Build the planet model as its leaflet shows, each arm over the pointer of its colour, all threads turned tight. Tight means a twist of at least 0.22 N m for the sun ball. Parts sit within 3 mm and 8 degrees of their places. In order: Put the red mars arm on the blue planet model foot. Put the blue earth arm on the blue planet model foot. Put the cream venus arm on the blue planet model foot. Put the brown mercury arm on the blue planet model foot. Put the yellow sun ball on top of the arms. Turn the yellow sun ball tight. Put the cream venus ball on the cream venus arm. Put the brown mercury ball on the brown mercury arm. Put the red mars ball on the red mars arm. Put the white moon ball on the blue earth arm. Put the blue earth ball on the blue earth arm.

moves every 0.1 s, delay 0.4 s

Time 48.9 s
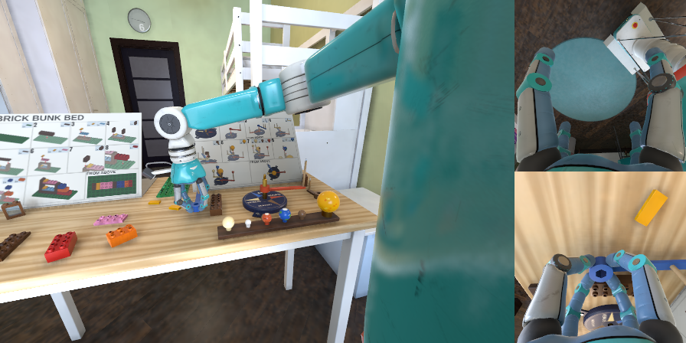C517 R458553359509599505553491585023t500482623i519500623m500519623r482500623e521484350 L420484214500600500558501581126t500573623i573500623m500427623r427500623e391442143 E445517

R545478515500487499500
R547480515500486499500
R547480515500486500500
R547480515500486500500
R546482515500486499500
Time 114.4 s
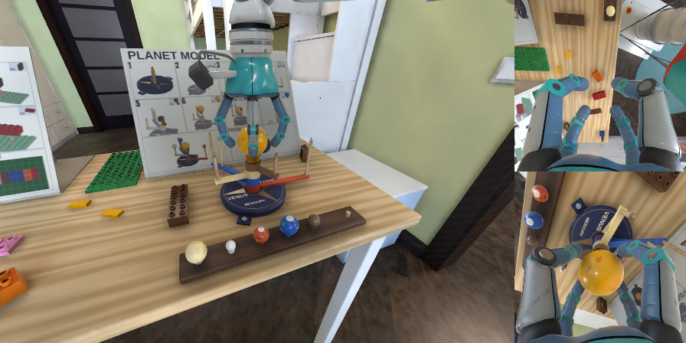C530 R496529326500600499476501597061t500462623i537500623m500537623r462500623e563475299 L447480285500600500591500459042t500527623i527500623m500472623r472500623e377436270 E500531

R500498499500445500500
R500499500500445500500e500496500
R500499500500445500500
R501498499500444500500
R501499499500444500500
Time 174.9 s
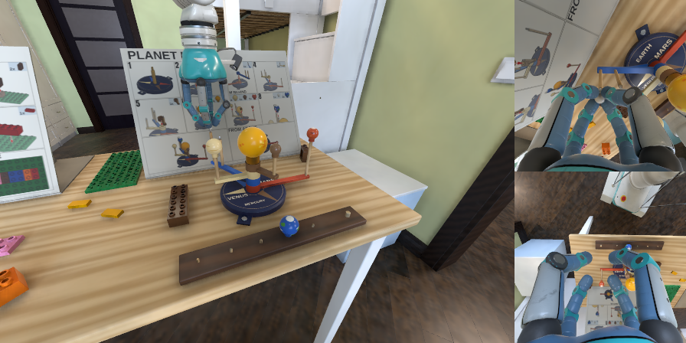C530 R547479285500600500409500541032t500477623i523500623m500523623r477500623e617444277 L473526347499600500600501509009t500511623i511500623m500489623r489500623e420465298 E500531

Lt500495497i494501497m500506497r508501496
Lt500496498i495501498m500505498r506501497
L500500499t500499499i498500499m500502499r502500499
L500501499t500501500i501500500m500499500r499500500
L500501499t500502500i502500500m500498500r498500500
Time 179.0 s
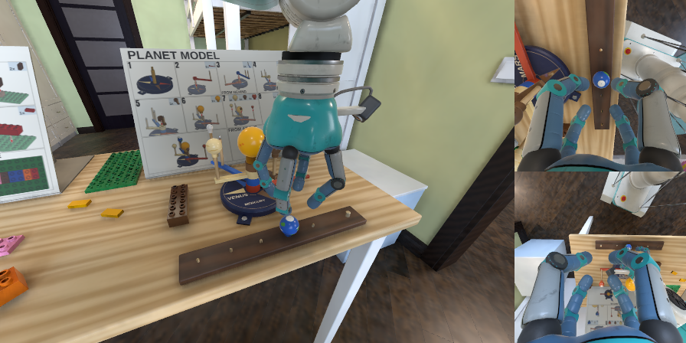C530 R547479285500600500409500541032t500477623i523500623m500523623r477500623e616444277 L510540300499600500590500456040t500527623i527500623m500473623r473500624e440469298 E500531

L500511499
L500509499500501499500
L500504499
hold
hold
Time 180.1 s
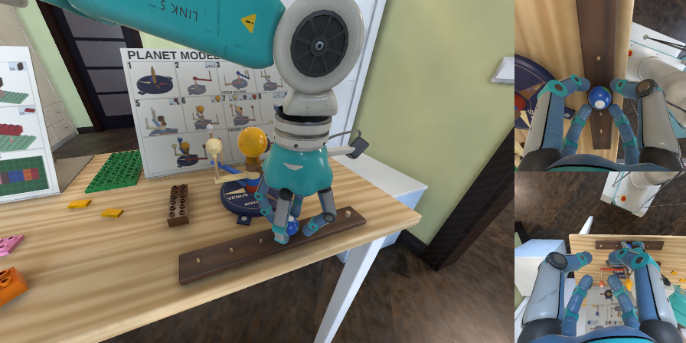C530 R547479285500600500409500541032t500477623i523500623m500523623r477500623e616444277 L510549299500600500589500455033t500523623i523500624m500477624r477500624e441475298 E500531

Lt500499499i496500498m500503498r503500498
Lt500495497i491500495m500508495r509500495
Lt500493496i487500494m500512494r513500493
Li488500495m500511495r512500494
L500496499
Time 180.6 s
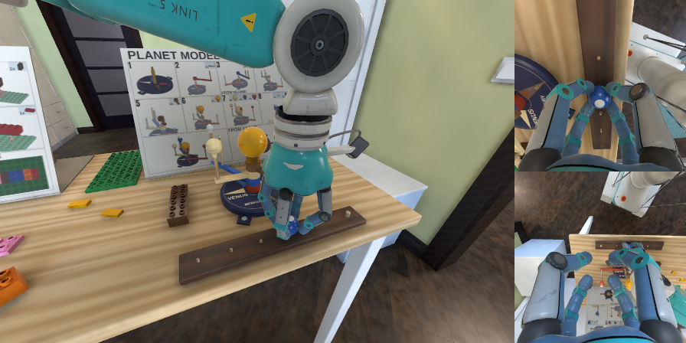C530 R547479285500600500409500541032t500477623i523500623m500523623r477500623e616444277 L510549299500600500589500455025t500519624i519500625m500481624r482500625e441475298 E500531

L500492500r511500495
L500485500
L500478499
L498467500
L494456502500499500500
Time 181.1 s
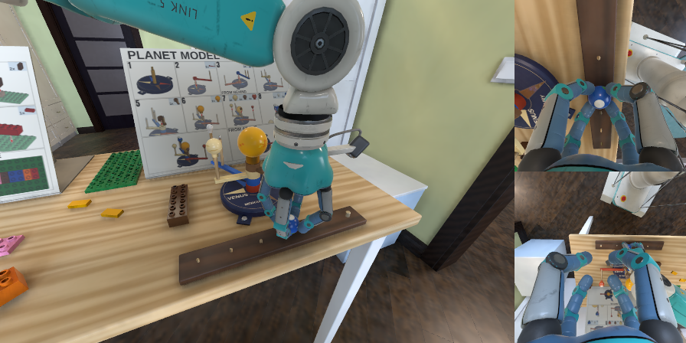C530 R547479285500600500409500541032t500477623i523500623m500523623r477500623e616444277 L510548299500600500589500455023t500518623i519500624m500482623r483500623e441474298 E500531

L485454507500496500500
L472460512500492501500
L461466516500490501500
L457470517500490500500
L457472519500489500500
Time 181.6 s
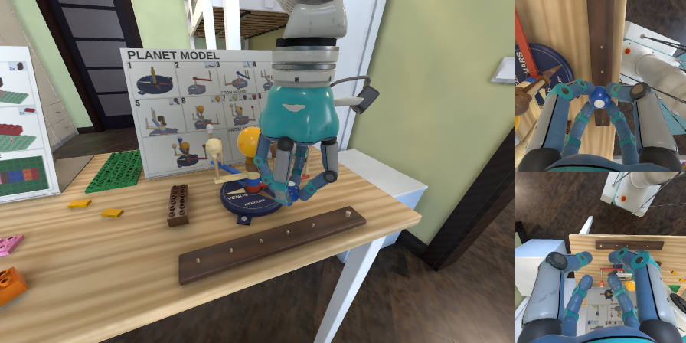C530 R547479285500600500409500541032t500477623i523500623m500523623r477500623e616444277 L507529301501600500591499458023t500518623i519500624m500482623r483500623e436464299 E500531

L458473522500488500500
L464478530500488500500
L474486541500488500500
L486495548500487501500
L497502552500488501500
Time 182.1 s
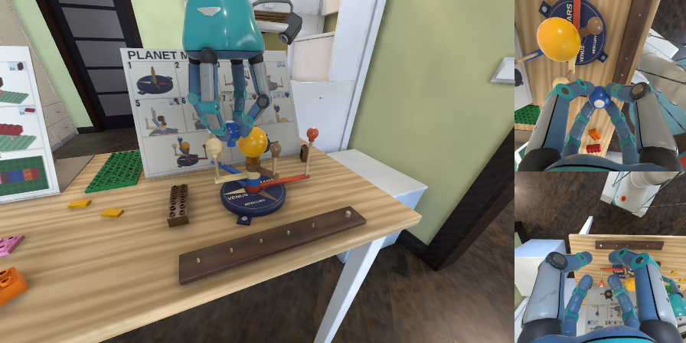C530 R547479285500600500409500541032t500477623i523500623m500523623r477500623e617444277 L485513311501600500597500477023t500518623i519500624m500482623r483500623e414454296 E500531

L502509547500490501500
L503513536501491500500
L503515523501493500500
L502515510501495500500
L501512502501497500500
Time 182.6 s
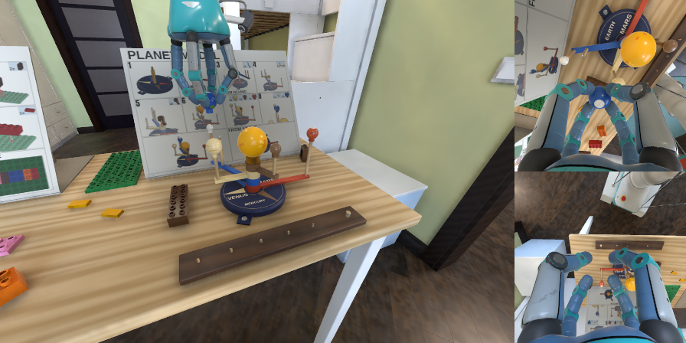C530 R547479285500600500409500541032t500477623i523500623m500523623r477500623e616444277 L478512336500600499600500499023t500518623i519500624m500482623r483500623e417456297 E500531

L500505500
hold
hold
hold
L500502498
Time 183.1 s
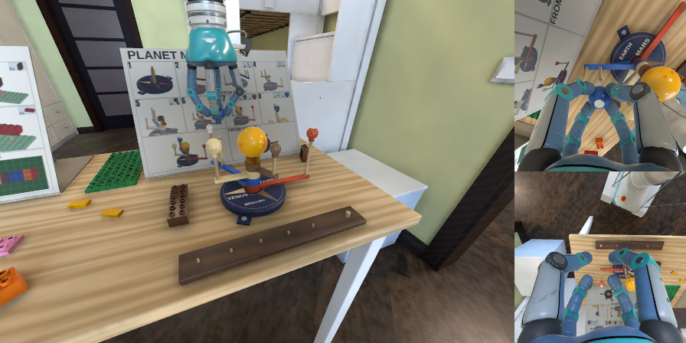C530 R547479285500600500409500541032t500477623i523500623m500523623r477500623e617444277 L479519343500600500600500507023t500518623i519500624m500482623r483500623e422461298 E500531

L500506497
L500509497500500501500
L500508498
L500507499
L500506499
L500505499
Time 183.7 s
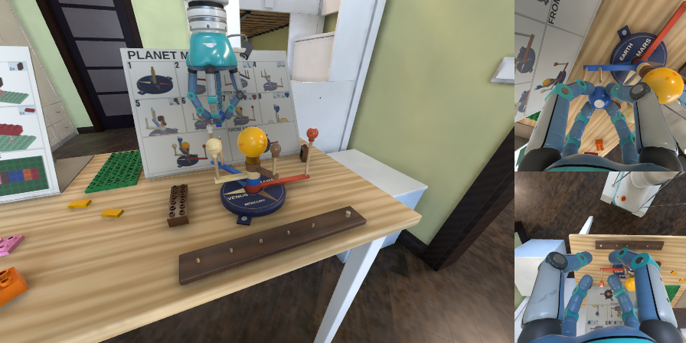C530 R547479285500600500409500541032t500477623i523500623m500523623r477500623e616444277 L479521342500600500600500507023t500518623i519500624m500482623r483500623e422462298 E500531

L500504499
L500502499
hold
hold
hold
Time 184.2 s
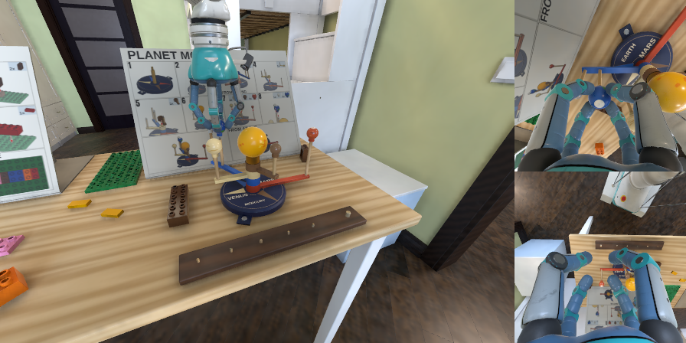C530 R547479285500600500409500541032t500477623i523500623m500523623r477500623e616444277 L479525342500600500600500507023t500518623i519500624m500482623r483500623e422464299 E500531

Li488500494m500510496
hold
L500499499t500496498i492500497m500506498r507500497
L500501499t500499500i499500500m500501500r501500500
L500502499t500501500i501500500m500499500r499500500
Lt500503500i502500500m500498500r498500500
Lt500504500i503500500m500497500r497500500
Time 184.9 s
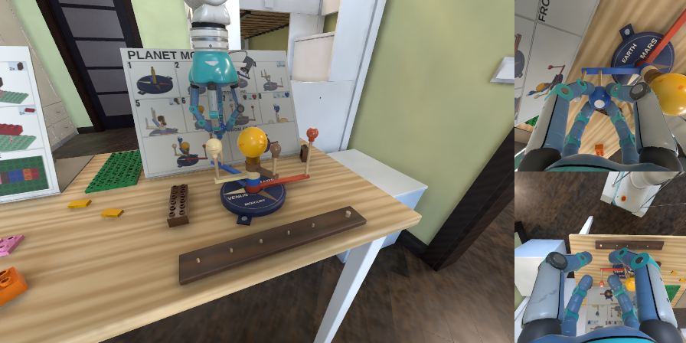C530 R547479285500600500409500541032t500477623i523500623m500523623r477500623e617444277 L479526342499600500600501507023t500518623i519500623m500482623r483500623e422464299 E500531

Lt500506500i507500500m500494500r492500500
L500496499r493500500
L500490499i504500500
L500481499r498500500
L500470499i500500499
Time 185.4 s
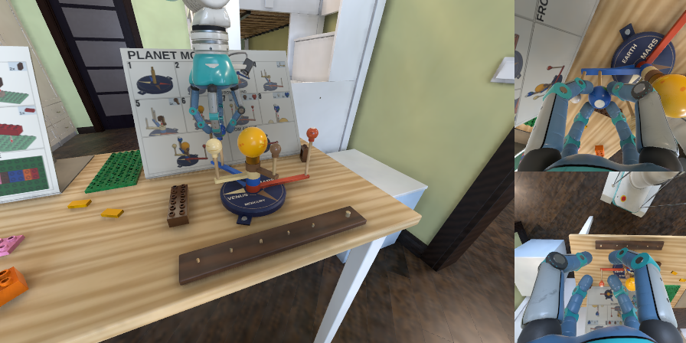C530 R547479285500600500409500541032t500477623i523500623m500523623r477500623e617444277 L479527342499600500600501507030t500522623i522500624m500479624r480500624e422465299 E500531

L497462495
L491458483
L484461471
L479465462
L477470458499500500500e463478485
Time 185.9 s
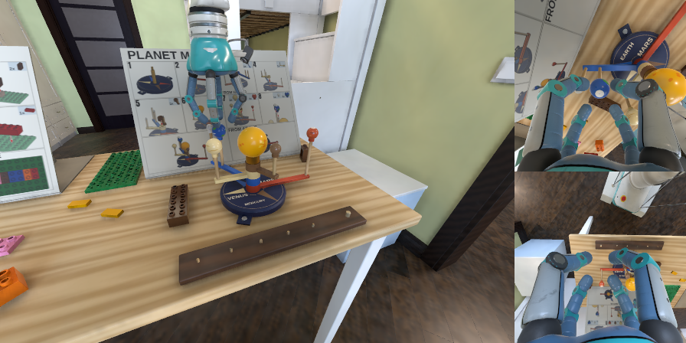C530 R547479285500600500409500541032t500477623i523500623m500523623r477500623e616444277 L479517342500600500600500507038t500526623i526500623m500474624r474500624e421458298 E500531

L477471457
L477471457
L478472458
L480475463
L485482473
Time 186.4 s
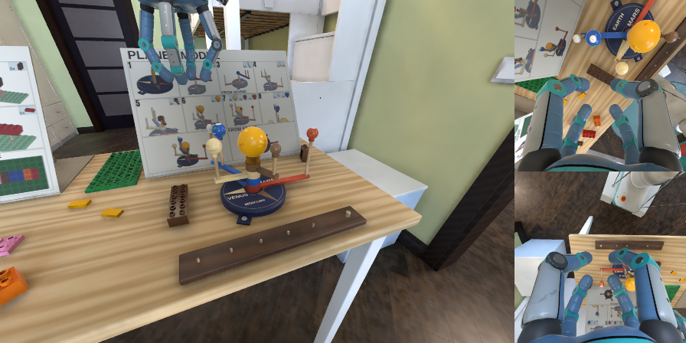C530 R547479285500600500409500541032t500477623i523500623m500523623r477500623e616444277 L469499324500600501600500507038t500526623i526500623m500474624r474500624e402446291 E500531

L492489483
L497494492
hold
hold
hold
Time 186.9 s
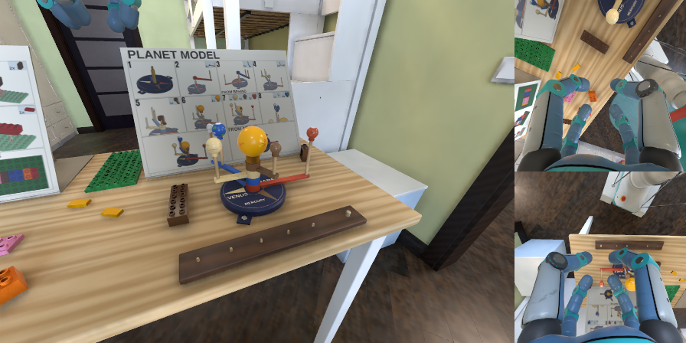C530 R547479285500600500409500541032t500477623i523500623m500523623r477500623e617444277 L459487306500600500600500507038t500526623i526500623m500474624r474500624e390440283 E500531

hold
hold
hold
hold
hold
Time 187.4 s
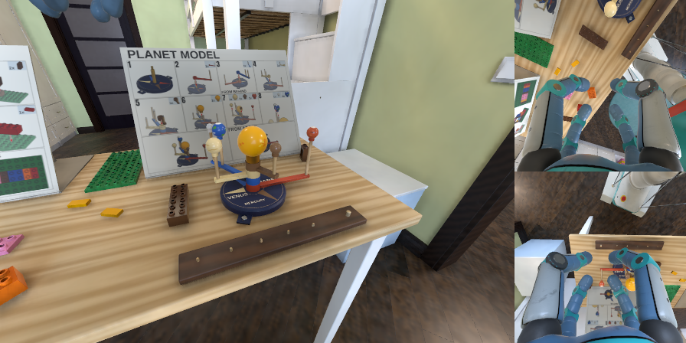C530 R547479285500600500409500541032t500477623i523500623m500523623r477500623e616444277 L458486305500600500600500507038t500526623i526500623m500474624r474500624e390439283 E500531

hold
hold
hold
hold
hold
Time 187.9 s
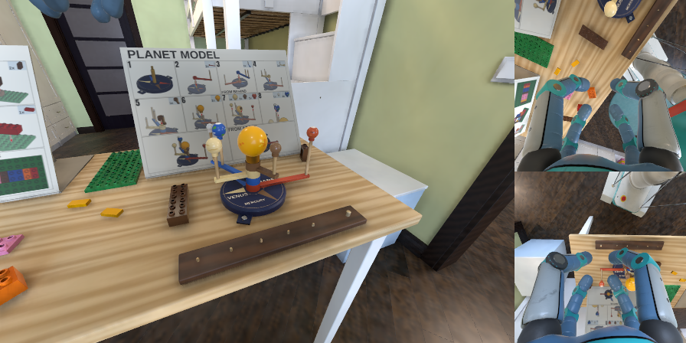C530 R547479285500600500409500541032t500477623i523500623m500523623r477500623e616444277 L458486305499600500600501507038t500526623i526500623m500474624r474500624e390439283 E500531

done
